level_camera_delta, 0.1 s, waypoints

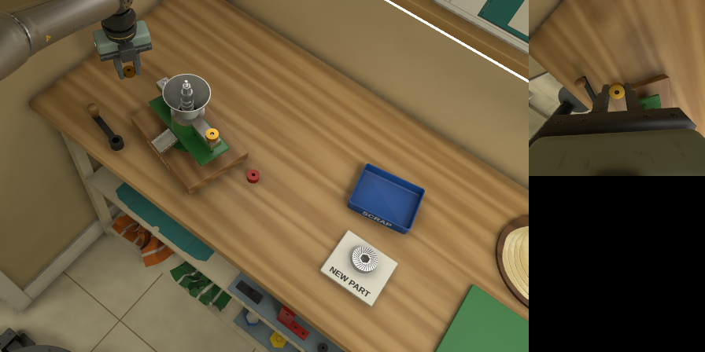R -220 933 782, 0 100 0, 92 0 39, 27. Base. Camera 1052, 8 87 49, 100 -10 0

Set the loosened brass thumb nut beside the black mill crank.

R477520510500552501473 B500499500
